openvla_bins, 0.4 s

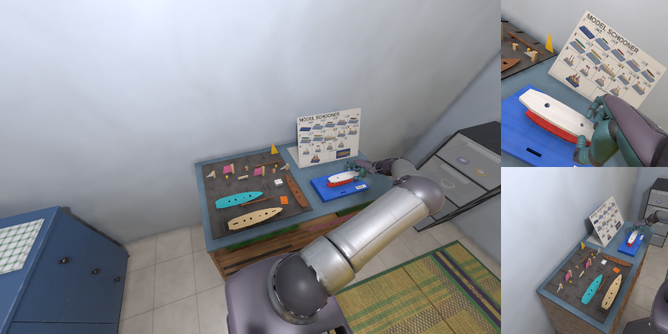R 531 41 931, -15 62 77, -28 -78 56, 21, tips 16 22 107, 17 71 108, 6 45 63, -10 43 56, -22 41 51. Base. Head -16 47. Camera 812, 0 -67 -74

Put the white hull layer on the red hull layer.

128 134 136 128 127 129 15 128 128 128 128 128 128 128 128 128 128 128 128 128 128 128 128 128 128 128 128
